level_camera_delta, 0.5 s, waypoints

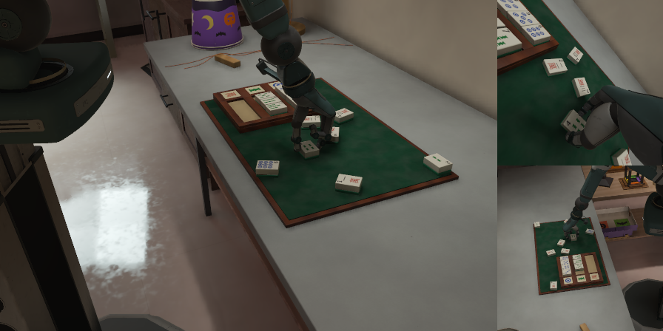R 98 512 885, -21 96 -16, 91 25 33, 19, tips 15 23 125, 15 70 126, 6 44 74. Base. Camera 1412, -3 53 85, 100 6 0

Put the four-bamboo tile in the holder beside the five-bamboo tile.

R491478509509526510484t500511498i501488498m500500495 B500500500
